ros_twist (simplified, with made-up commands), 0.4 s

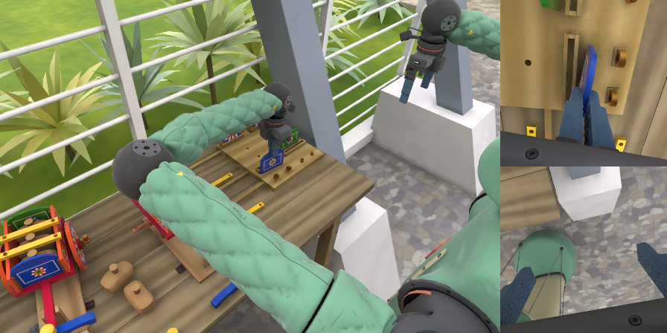R 450 -439 302, 0 0 -100, 0 -100 0, 110. L 719 -145 74, 0 0 -100, -99 14 0, 4. Base. Camera 103 526 833, 54 -50 -67, -68 -73 0

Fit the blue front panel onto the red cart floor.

right_twist: {linear: {x: 0.000, y: 0.000, z: 0.000}, angular: {x: 0.00, y: 0.00, z: 0.00}}
right_gripper: {position: 0.110}
left_twist: {linear: {x: 0.001, y: 0.003, z: 0.055}, angular: {x: 0.00, y: 0.00, z: 0.00}}
left_gripper: {position: 0.000}
cmd_vel: {linear: {x: 0.000, y: 0.000}, angular: {z: 0.000}}
